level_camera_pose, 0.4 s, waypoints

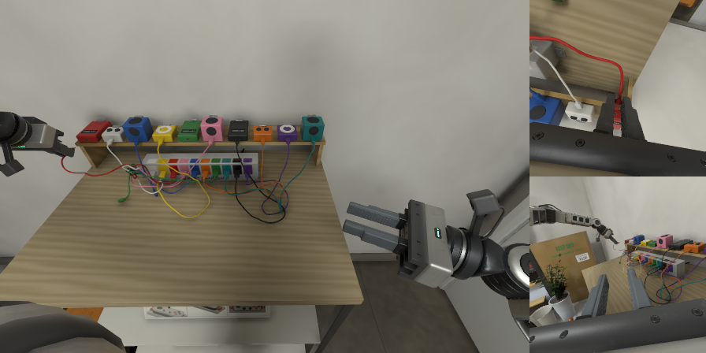R 141 295 229, -91 0 41, 41 0 91, 29. L -531 366 501, 0 83 56, -100 0 0, 11. Base. Head 25 42. Camera 505, 0 67 74, 100 0 0
R535574307409500541541500591029 L367591375500583556400500500011 B500500500 E500500

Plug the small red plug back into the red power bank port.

L366596387499583556400500499000
